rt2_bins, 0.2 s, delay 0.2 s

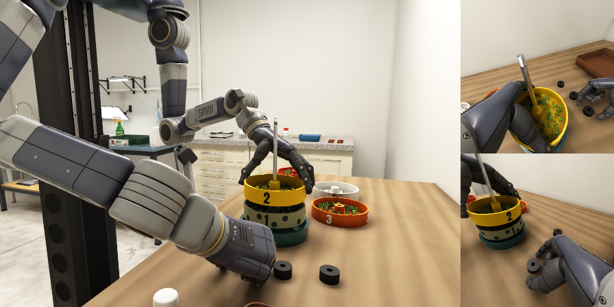R 460 -162 14, -27 53 -81, 89 45 0, 30, tips 15 15 124, 15 77 126, 6 43 74, -10 40 65, -22 39 58. L 470 0 104, 0 -47 -88, -100 -1 0, 96, tips 16 23 117, 21 -118 118, 4 -117 120, -13 -113 118, -28 -105 101. Base. Camera 605 -563 268, -38 91 -16, 92 38 -1

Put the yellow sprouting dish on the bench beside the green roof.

0 128 128 128 128 128 128 190 127 121 129 127 136 129 128 128 131 128 128 131 128 128 130 128 128 150 128 128 128 0 128 128 128 128 129 128 128 128 128 128 128 128 128 128 128 128 128 128
